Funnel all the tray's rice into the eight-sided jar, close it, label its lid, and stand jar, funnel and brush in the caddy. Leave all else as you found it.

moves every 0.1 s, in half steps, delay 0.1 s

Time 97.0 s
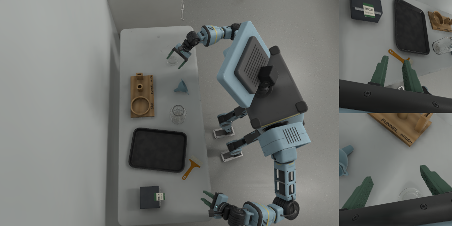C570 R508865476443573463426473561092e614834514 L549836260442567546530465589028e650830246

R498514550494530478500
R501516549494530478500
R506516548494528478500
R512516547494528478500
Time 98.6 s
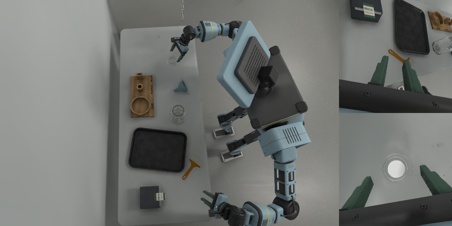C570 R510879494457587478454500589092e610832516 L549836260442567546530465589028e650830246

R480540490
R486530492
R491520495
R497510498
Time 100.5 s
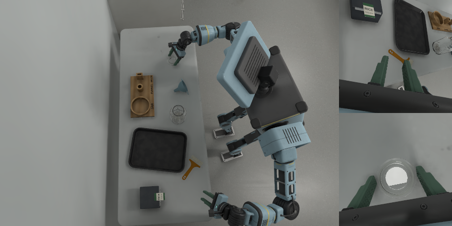C570 R506886492456587478454500589088e606834515 L549836260442567546530465589028e650830246

hold
R500496500
R499490502
R499490502500500500460
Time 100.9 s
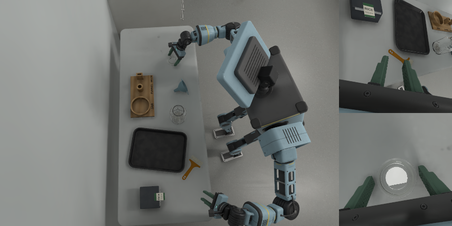C570 R506886493456587478454500589086e606833515 L549836260442567546530465589028e650830246

R498494499500500500460
R498498499500500500460
R500500500500500500460
R500500500500500500490
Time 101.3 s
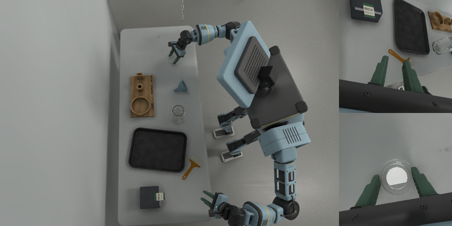C570 R506885493457587478454500589059e606833515 L549836260442567546530465589028e650830246

R500500500500500500490
R500500500500500500490
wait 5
R500488500 L497498512501502503500
R501472498 L494494526503504507506
R502454485490500497500 L489488549505508512500
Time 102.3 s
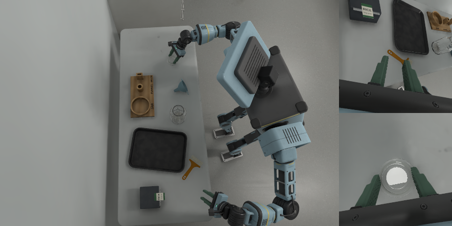C570 R506882492456587478455500589059e606832516 L549836263441565548532464588034e650831247

R505442468480500490500 L485484572509512517517
R506438455473502486500 L479482590509514520500
R507438449469502486500 L477480598510514522527
R509440442469502486500 L479480602512514523500e473548530
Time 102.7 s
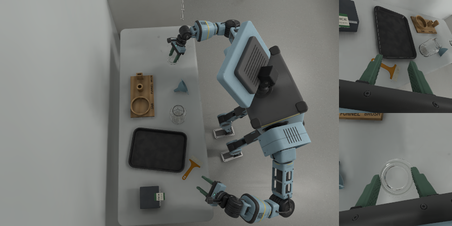C570 R507869483464585461456521587059e603830517 L544831282438553558546465582065e647838250

R510444441469502486500 L480482600512516523527
R510448436467500485500 L479482599511516525500
R509450433467500485500 L479480599511514525517
R510454432467502485500 L480480600512514523500
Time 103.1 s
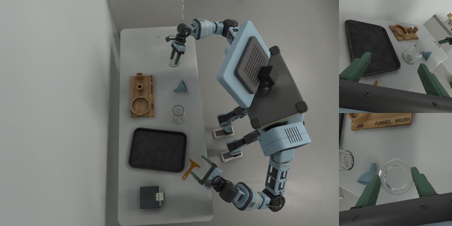C570 R510857469473577442460546579059e599829516 L540827304437536569561468573106e639848258

R510456429467502485500 L482480601512516523500
R511458427467502485500 L480482600512516523500
R511456427467502485500 L480482600512516523500e450542556
R511460427467502485500 L481482598510514522500e451540559
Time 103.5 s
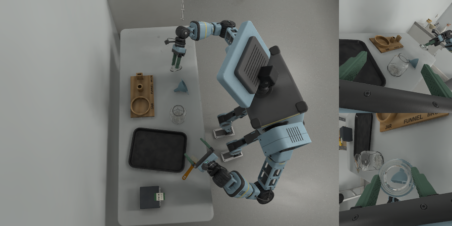C570 R512847453480562424468569565059e595831515 L535823327441518579574474562106e629857268

R511462427467502485500 L482482596510514522500e453532560
R511462427467502485500 L482480596512516523500
R509462426467502485500 L481480598512514523500
R510464424467502485500 L483480599510514522500
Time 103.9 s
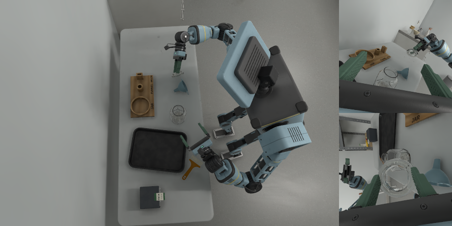C570 R514839437486543411478586546059e592835512 L531818349448501586584483551106e618864282

R509464426469502486500 L485482596510516522500
R509464426469502486500 L485482589510514522500
R509464426467502485500 L486484578508512518500
R511464427467502485500 L492488556506508513500
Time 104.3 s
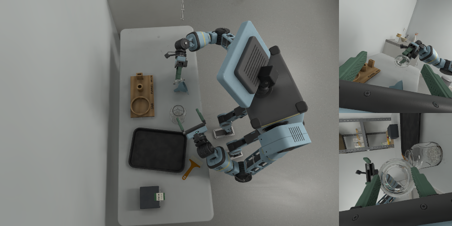C570 R516830420488522403489597523059e588841507 L528814369459488590591495541106e609866296

R510464429467502485500 L497492533505504508500
R509464426467502485500 L499496513502502504500
R508464428467502485500
R509462431469502486500e490548446
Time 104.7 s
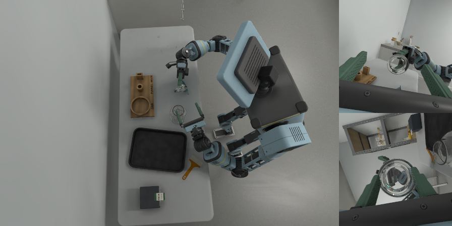C570 R518822404489498401501600498059e585850498 L528813373462484591592497539106e607866299

R509460433469502486500e491546444
R507460437469502486500
R507466446472502488500
R505474461482500492500
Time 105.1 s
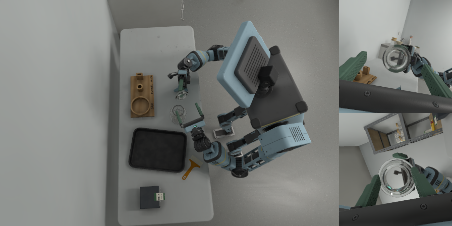C570 R520814390486477404511596475059e583859486 L528813373461484591592497539106e607866299

R503484476490500494500
R502494489495500497500 L499500502
R501498498
hold
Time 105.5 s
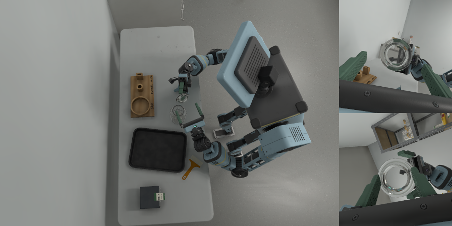C570 R520812387486472405514595470059e582861483 L528813373461484591592497539106e607866299

hold
L498500508
L494500518
L488498532
L484498542
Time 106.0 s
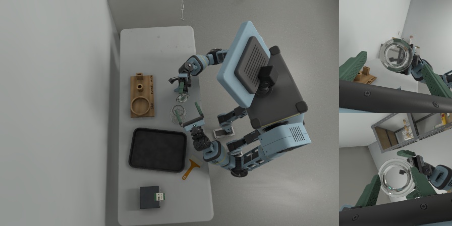C570 R520812387486472405514595471059e582861483 L527813376461484591592497539106e605866302

L483496544
L485496537e481496533
L487496530
L492496521
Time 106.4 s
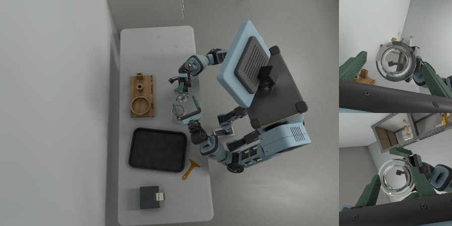C570 R520812387486472405514595471059e582861483 L523812385462484591592497539106e601865308

L497498510
hold
hold
L500500500500500500460
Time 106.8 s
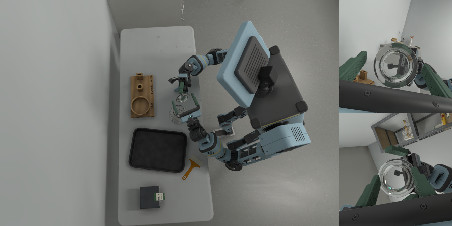C570 R520812387486472405514595471059e582861483 L522812387461484591592497539106e600865309

L500500500500500500460
L500500500500500500460
L500500500500500500460
L498500499500500500490
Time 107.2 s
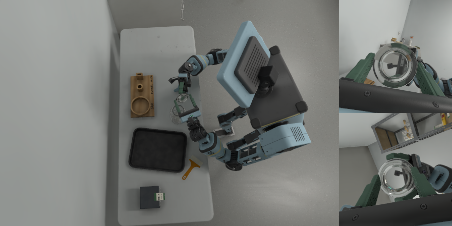C570 R520812387485473405514595471059e582861483 L522812387462484591592497538078e600865309

L498500499500500500490
L500500500500500500490
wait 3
L498500499
hold
hold
R502500501500500500527
hold
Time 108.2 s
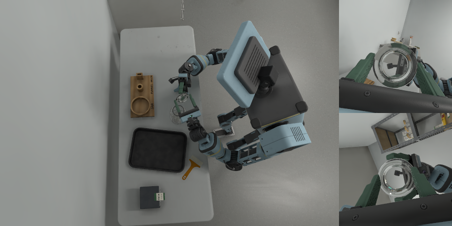C570 R520812387485473405514595471060e582861483 L523812387462484591592497538078e600865309

hold
hold
hold
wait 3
R500502507 L504500489
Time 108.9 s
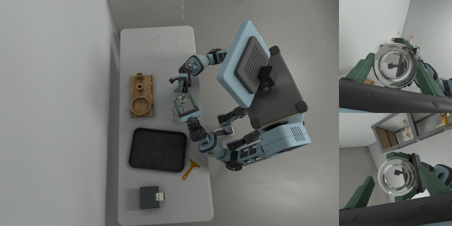C570 R520812387485472405514595471086e583861484 L522812387462484591592497538078e600865309

R502506520 L509498477498500499500
R505508538 L511490474490498494500
R509508552 L513486478480496490500
R509500559 L512500484473496486500
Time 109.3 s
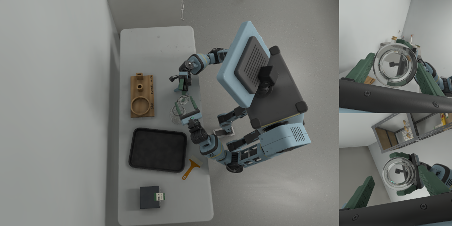C570 R521813393485473405514595471086e588860487 L524810382460490591592496540078e599863303

R509492556 L508518491471496483500
R506490541 L503532495468494483500
R504492525 L501542494468494483500
R503496511 L501546494468496483500
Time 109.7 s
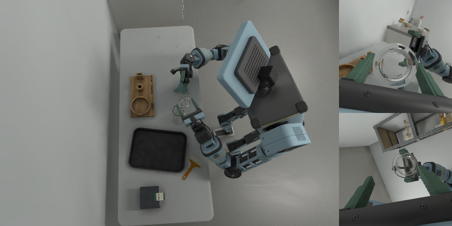C570 R523812404485473405513595471086e593859491 L526815380457517589590495544078e594858296

L500546493468496483500
R500500500 L500546493468494483500
L500546493468494483500
L500544493468496483500
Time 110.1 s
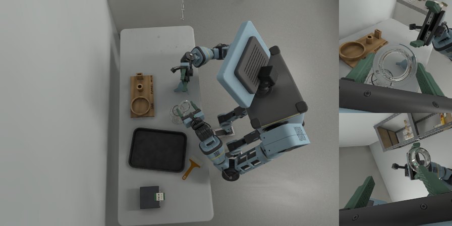C570 R523812405485473405514595471086e593859491 L526826379458543580587495549078e589852293

L500544493469496482500
L498544492469494482500
L498542492468494483500
L500542493468496483500e472476516
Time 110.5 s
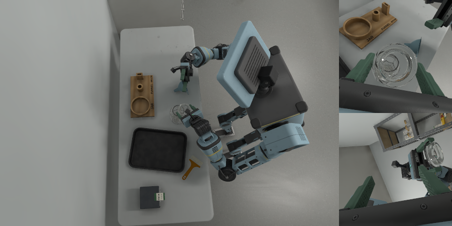C570 R523812405485473405514595471086e593859491 L525836377462566565584496553078e583846294

L500542493468496483500
L498538492470496484500
L498532492473496486500
L500524493481496489500
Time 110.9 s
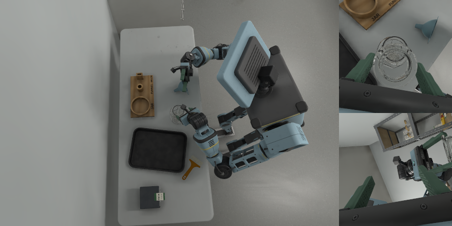C570 R523812405485473405514595471086e593859491 L525845375470584546582499557078e577841297

L500514496490498494500
L500506500495500497500
hold
hold
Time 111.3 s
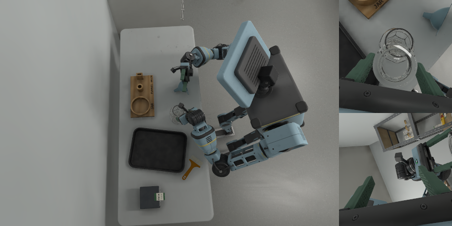C570 R523812405485473405514595471086e593859491 L525848375473588538582500558078e576840299

hold
L494504510
L486510524
L477514542
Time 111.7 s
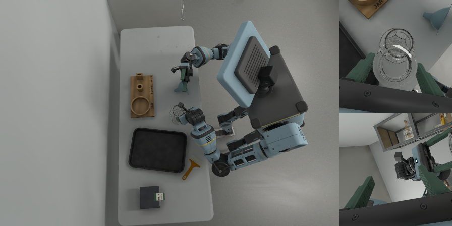C570 R523812405485473405514595471086e593859491 L524849376473588538582500558078e575840301

L471520553
L476526541
L486530524
L495526509
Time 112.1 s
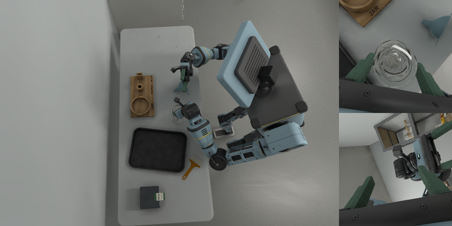C570 R523812405485473405514595471086e593858491 L519854386473588538582500558078e573839308

L499522502
L500516500
L500512500
hold
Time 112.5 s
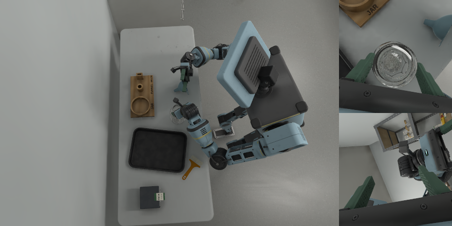C570 R523812405485473405514595471086e593858491 L518858386473588539582500557078e574841307

hold
hold
L500502500
L500506500
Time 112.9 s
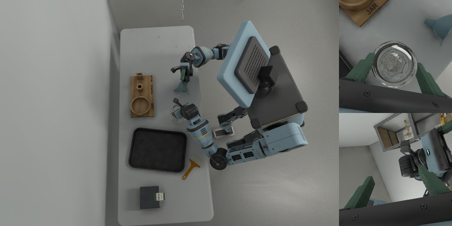C570 R523812405485473405514595471086e593858491 L518859386473588539582500558078e574841307

L500508500
L501508498
L501508498
L501510498
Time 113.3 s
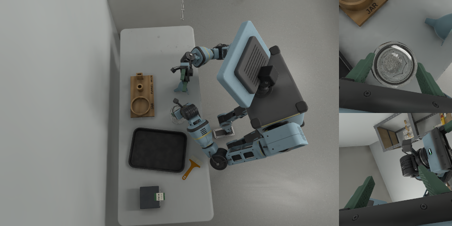C570 R523812405485473405514595471086e593858491 L518860386473588539582500558078e575842307

hold
hold
L501510498
L501514498
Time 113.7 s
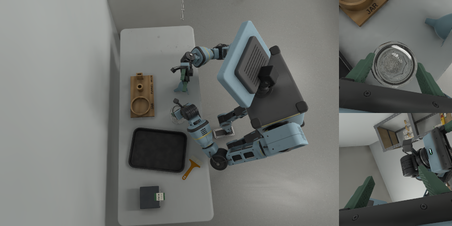C570 R523812405485473405514595471086e593858491 L518860386472588539582500558078e575842307

L501516498
L501518498
hold
hold
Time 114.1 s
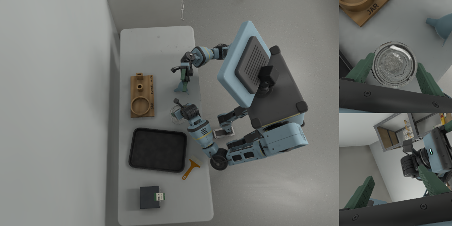C570 R523812405485473405513595471086e593859491 L518860386471588538582502557078e575842307

L498500499500500500500
hold
hold
hold
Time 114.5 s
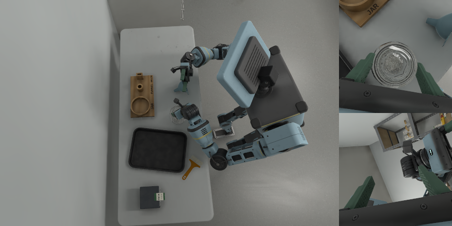C570 R523812405485473405514595471086e593859491 L518860386471588538582502557078e575842307

hold
L500500500500500500522
hold
hold
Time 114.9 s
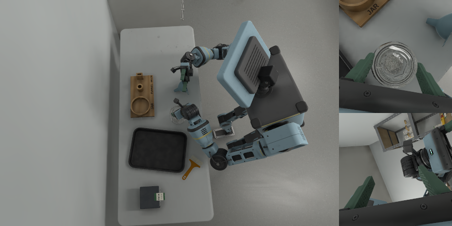C570 R523812405485473405514595471086e593858491 L518860386471588538582502557093e575842307

hold
hold
hold
L506498494502500497500
L513488487503498495500
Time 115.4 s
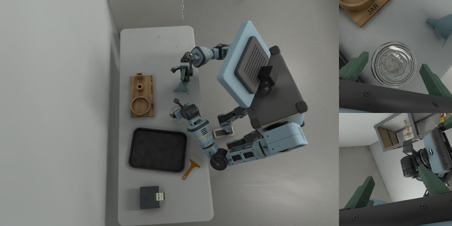C570 R523812405485473405514595471086e593858491 L518860386472588538582501557100e575842307

L516466472504496498500
L516448458508494498497
L510458441517488494500
L501476428524482491489
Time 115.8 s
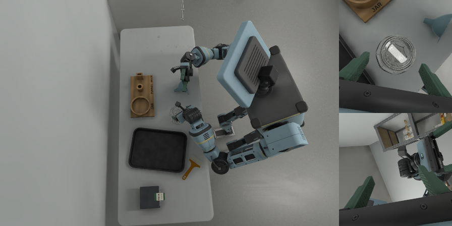C570 R523812405485473405514595471086e593858491 L521851377472586543578494562097e577842299

L497488424527478490500
L495488423528478491486
L494490424530478492500e552528456
L493494421530478492484e553528462
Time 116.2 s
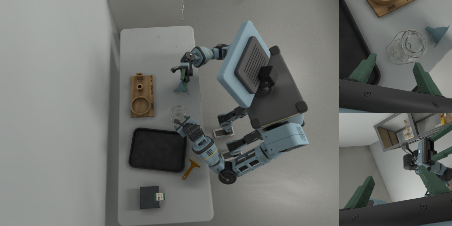C570 R523812405485473405514595471086e593858491 L520849360469577556566474571072e588848287

L495496423528480491500
L493496421528478491488
L493498421528478491500
L493498421528478491489
